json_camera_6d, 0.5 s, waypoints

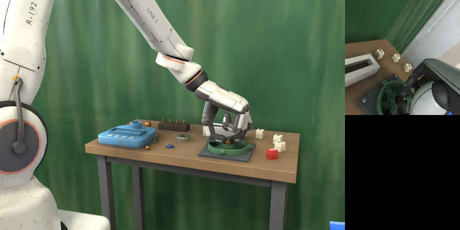R 160 81 871, 8 96 25, 99 -6 -8, 2, tips 25 49 154, 26 80 157, 9 64 89, -15 61 80, -32 60 72. Camera 315, -3 -97 -24
{"arm": {"position": [0.160, 0.081, 0.871], "rotation": [0.063, -0.257, 0.964, 0.995, -0.059, -0.081], "gripper": 0.002, "thumb": [0.025, 0.049, 0.154], "index": [0.026, 0.080, 0.157], "middle": [0.009, 0.064, 0.089], "ring": [-0.015, 0.061, 0.080], "little": [-0.032, 0.060, 0.072]}}

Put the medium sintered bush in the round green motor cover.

{"arm": {"position": [0.158, 0.090, 0.871], "rotation": [0.065, -0.246, 0.967, 0.995, -0.053, -0.081], "gripper": 0.000, "thumb": [0.025, 0.049, 0.155], "index": [0.026, 0.079, 0.157], "middle": [0.009, 0.064, 0.089], "ring": [-0.014, 0.061, 0.080], "little": [-0.031, 0.059, 0.072]}}
